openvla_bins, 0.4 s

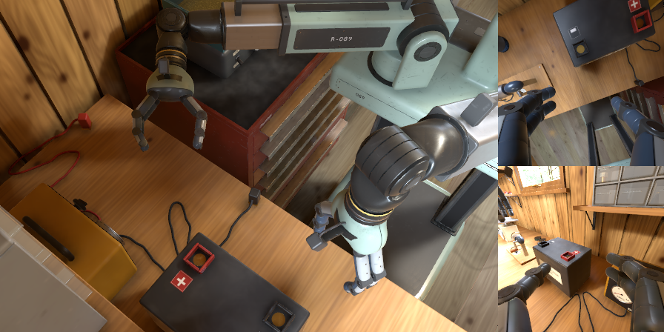R -149 -46 868, 2 95 -31, -100 0 -5, 82, tips 0 -54 146, 12 45 147, -12 45 147. L 137 136 710, -8 58 81, -47 -74 48, 82, tips 0 54 146, 12 -45 147, -12 -45 147. Camera 1030, 0 -51 -86

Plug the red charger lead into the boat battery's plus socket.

88 104 175 151 188 177 118 128 137 128 128 122 128 128 122 128 139 136 133 107 160 185 119 128 120 128 128 133 128 128 133 128
